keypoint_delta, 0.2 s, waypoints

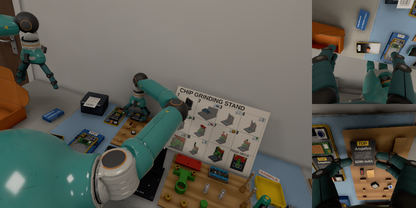R -8 670 873, 0 100 0, 96 0 -29, 51, tips 0 -34 131, 12 33 132, -12 33 132. L -424 445 742, 0 100 0, 99 0 -14, 126, tips 0 75 145, 12 -74 147, -12 -74 147. Base. Camera 687, 8 54 84, 99 -16 0

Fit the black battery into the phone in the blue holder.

R500500500509499497491499503t500505498i500495498m500495498
